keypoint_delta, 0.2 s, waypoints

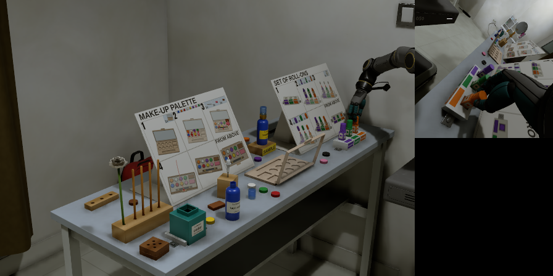R 597 649 2016, -1 100 0, -73 0 -68, 13, tips 12 25 105, 19 51 105, 4 51 105. Base. Camera 739, 0 34 94, 100 0 0

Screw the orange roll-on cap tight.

R500500500496500482505500519t503517495i498488496m500496498 B500499500
